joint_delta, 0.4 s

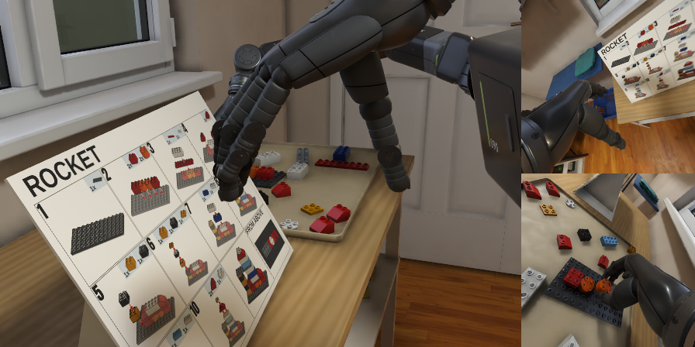R joints -58 122 59 73 140 -63 -73, 573 -351 58, 0 1 -100, 32 95 1, 23, tips 15 26 124, 25 64 126, 6 65 125, -10 42 57, -22 42 51. L joints 122 89 -64 115 93 -97 26, 399 422 279, 0 0 -100, -100 0 0, 96, tips 15 12 123, 21 -106 124, 4 -106 125, -13 -107 122, -28 -104 102. Torso joints 138. Base. Camera 400 788 406, 10 -94 -32, -99 -10 -3

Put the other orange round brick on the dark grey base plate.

R478505499483505501470485t504533486i496481493m500486494r500501499l501499501 L499500500501500501500500 B500500500
